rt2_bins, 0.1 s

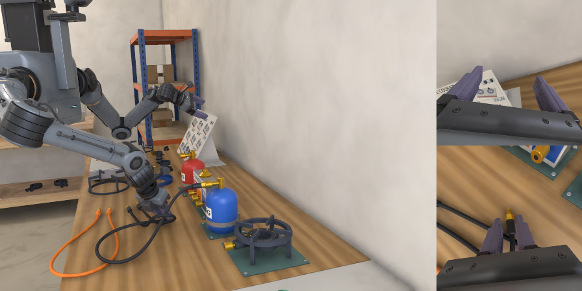R 475 -142 859, 17 52 -84, 95 -32 -1, 26. L 529 465 1144, 72 54 -43, 22 -77 -60, 94. Base. Camera 806 -1256 1344, -12 97 -21, 99 11 -3

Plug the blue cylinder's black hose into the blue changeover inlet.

0 129 129 125 128 128 128 184 128 128 128 128 128 128 0 128 128 128
